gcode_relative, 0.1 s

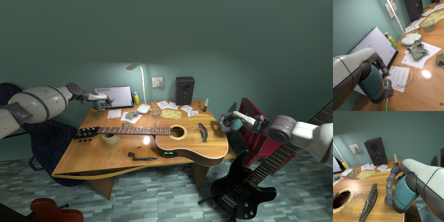R 654 -350 134, 19 68 -71, 96 -27 0, 0, tips 24 49 130, 31 64 133, 9 55 82. L 962 364 65, 7 -7 -99, -76 64 -10, 3, tips 24 -41 133, 27 -76 135, 9 -54 92. Base. Head -6 40. Camera 226 -8 635, 76 -8 -64, -10 -99 0

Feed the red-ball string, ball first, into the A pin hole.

T1 M100 (thumb) -0.5 -1.1 1.2
T1 M100 (index) -0.9 0.8 1.0
T1 M100 (middle) 0.0 -0.1 -2.8
T2 G91 G1 X0.0 Y0.3 Z-7.6 A0.0 B0.0 C0.0 S3.1
